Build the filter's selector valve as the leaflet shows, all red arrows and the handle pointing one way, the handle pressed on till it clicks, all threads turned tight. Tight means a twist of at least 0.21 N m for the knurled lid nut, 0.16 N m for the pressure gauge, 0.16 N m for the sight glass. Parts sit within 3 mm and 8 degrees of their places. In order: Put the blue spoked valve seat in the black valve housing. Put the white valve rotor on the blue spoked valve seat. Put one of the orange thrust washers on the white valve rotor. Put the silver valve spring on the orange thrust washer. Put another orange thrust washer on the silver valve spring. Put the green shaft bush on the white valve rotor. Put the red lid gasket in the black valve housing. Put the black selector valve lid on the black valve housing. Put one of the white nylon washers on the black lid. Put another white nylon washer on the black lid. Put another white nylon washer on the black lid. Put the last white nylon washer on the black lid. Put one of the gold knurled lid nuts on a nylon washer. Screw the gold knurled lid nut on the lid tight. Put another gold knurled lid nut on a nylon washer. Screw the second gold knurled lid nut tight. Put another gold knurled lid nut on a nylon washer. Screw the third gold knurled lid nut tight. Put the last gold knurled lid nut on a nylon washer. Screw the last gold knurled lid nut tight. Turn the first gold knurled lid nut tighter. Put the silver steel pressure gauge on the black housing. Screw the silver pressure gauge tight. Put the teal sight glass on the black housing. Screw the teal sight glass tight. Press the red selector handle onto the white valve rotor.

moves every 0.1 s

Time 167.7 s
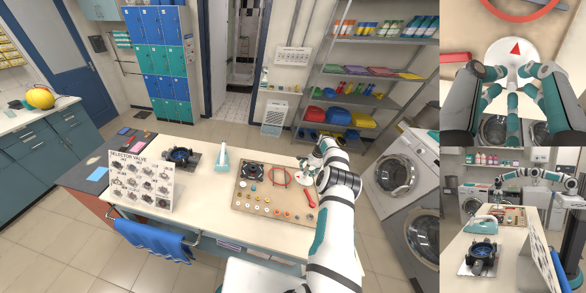C541 R638696409500600500583500555036t500474647i525492646m515521647r485521646l476492646e592605322 E515541

R500508499
hold
hold
hold
Rt500504500i498501501m498497500r502498501l502501501
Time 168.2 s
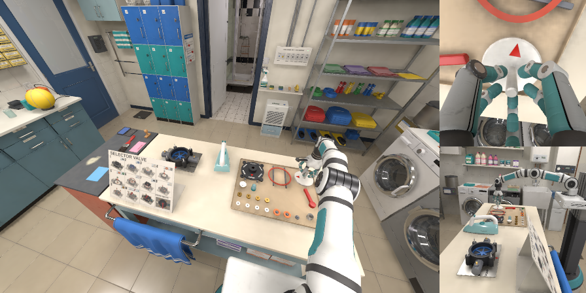C541 R638698409500600500583500555036t500474647i525492646m515521647r485521646l476492646e592607322 E515541

Rt500505500i496501501m497496500r502497501l504501501
Rt500505500i496501500m497495500r503496500
Rt500505500i494502500m497495500r504495500l506502500
Rt500505500i494502500m497495500r504495500l506502500
